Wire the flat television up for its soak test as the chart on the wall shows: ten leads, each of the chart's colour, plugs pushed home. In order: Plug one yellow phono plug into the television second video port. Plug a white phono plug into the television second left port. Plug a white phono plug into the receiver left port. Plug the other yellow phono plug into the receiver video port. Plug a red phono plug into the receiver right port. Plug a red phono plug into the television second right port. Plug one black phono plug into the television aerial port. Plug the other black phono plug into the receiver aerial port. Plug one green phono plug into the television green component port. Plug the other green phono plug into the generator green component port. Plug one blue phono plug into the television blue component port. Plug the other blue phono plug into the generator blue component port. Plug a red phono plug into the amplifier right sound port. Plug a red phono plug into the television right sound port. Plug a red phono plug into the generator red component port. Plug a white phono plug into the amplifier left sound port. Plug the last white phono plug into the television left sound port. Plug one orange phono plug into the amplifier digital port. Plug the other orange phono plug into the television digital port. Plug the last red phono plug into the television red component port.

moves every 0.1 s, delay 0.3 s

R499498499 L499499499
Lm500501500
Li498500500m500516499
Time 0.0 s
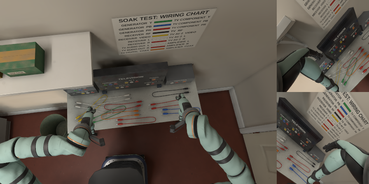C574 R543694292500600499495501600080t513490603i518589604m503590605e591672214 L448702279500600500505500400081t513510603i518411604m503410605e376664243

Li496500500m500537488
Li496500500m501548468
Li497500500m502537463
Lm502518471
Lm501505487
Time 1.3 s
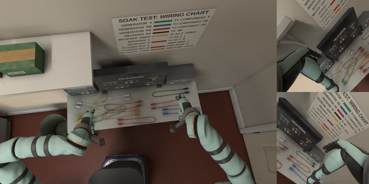C574 R543694292500600499495501600080t513490603i517589604m503581605e591672214 L448702279500600500505500400061t513511603i513411604m505463563e376664243

hold
Rm500498494
Rm500500496
R499499498
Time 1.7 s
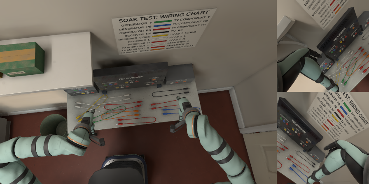C574 R543694292500600499495501600060t513490603i513589604m505537568e591672214 L448702279500600500505500400061t513511603i513411604m505463563e376664243

R496501497499499501500
R493504497498498504500
R489508496496496507500
R485511494494495509500
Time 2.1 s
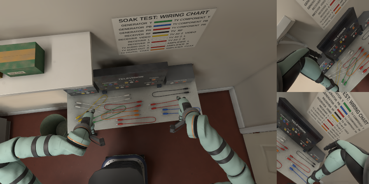C574 R543695292499600499495501600061t513489603i513589604m505537563e591672214 L448702279500600500505500400061t513511603i513411604m505463563e376664243

R480512492493494512500
R477514490492494515500
R474514488491494519500
R471511487489495523500
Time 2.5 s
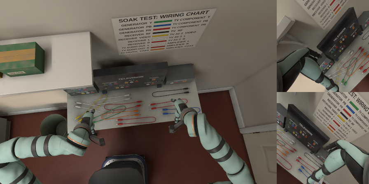C574 R537699290488599491488507599061t513489603i513589604m505537563e591673215 L448702279500600500505500400061t513511603i513411604m505463563e376664243

R470508487488496526500
R470505487487498529500
R471500489486502531500
R474494494484506533500
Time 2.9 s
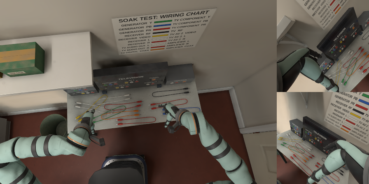C574 R524705285461588475476516596061t513489603i513589604m505537563e592676215 L448702279500600500505500400061t513511603i513411604m505463563e376664243

R480490499483510535500 L499498498
R487489507481515536500
R496490515479520535500
R506494523477525533500
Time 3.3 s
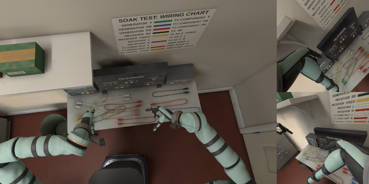C574 R511703281424553462471524593061t513489603i513589604m505537563e594680216 L448702279500600500505500400061t513511603i513411604m505463563e376664243

R517502529474529531500
R526514532471532528500
R534527532468534525500
R541540527465536521500
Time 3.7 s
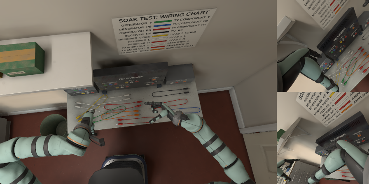C574 R511699291401497484484543589061t513489603i513589604m505537563e596684214 L448702279500600500505500400061t513511603i513411604m505463563e376664243

R546552519462536517500
R548561507458535517500
R548562495456535521500
R548558484455536527500
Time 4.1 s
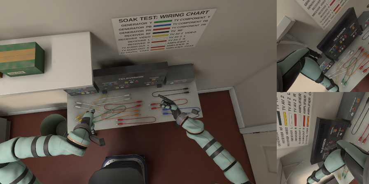C574 R528713306415470544503580560061t513489603i513589604m505537563e598688210 L448702279500600500505500400061t513511603i513411604m505463563e376664243

R545551476457537532500e500498485
R540546469459539534500e500497485
R532542463461538534500e500499485
R523536460464537533500e500500485
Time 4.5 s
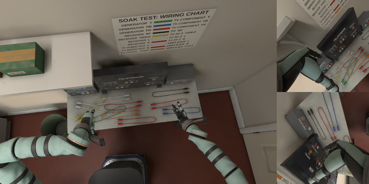C574 R554743303468498595476597494061t513489603i513589604m505537563e599689202 L448702279500600500505500400061t513511603i513411604m505463563e375664243

R516530460467535531500e500500486
R509524461470532529500
R503519464473530528500
R500514468476528526500 L499499499
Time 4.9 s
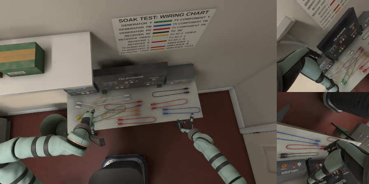C574 R566760288508540591429567477061t513489603i513589604m505537563e599688196 L448702279500600500505500400061t513511603i513411604m505463563e375664243

R498508473480525523500
R497504478483522520500
R496502484487518517500
R497501488490515514500e501504494
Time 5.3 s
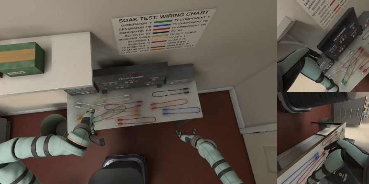C574 R567770271518579558402521501061t513489603i513589604m505537563e598688189 L448702279500600500505500400061t513511603i513411604m505463563e376664243

R497499492493511510500e501504495
R498498495496506505500
R499499497498502502500
hold
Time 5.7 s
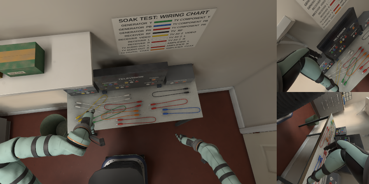C574 R566771265512590542402502521061t513489603i513589604m505537563e598689186 L448702279500600500505500400061t513511603i513411604m505463563e376664243

hold
hold
hold
hold
R498497499
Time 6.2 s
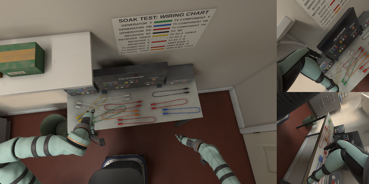C574 R566771264510591539403500525061t513489603i513589604m505537563e598689185 L448702279500600500505500400061t513511603i513411604m505463563e376664243

R498496499
R499497498
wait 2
Rt500501500i500499500 L491503503501504501500t500499500i500501500
Rt500506501i500494501 L482508507502508502500t500494501i499506501
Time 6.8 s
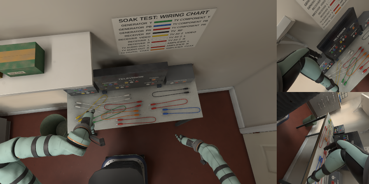C574 R566771264510591539403500525061t513489603i513589604m505537563e598689185 L448702279500600500505500400061t513511603i513411604m505463563e376664243

Rt500509499i499489497 L473512511502511503500t500490499i499511497
Rt500512494i500485489 L467516513503514504500t500488494i500515489
Rt500514488i500487487 L462520512503516505500t500487488i500513487
Rt500512488i501490490 L459523509503516505500t500489488i501510490
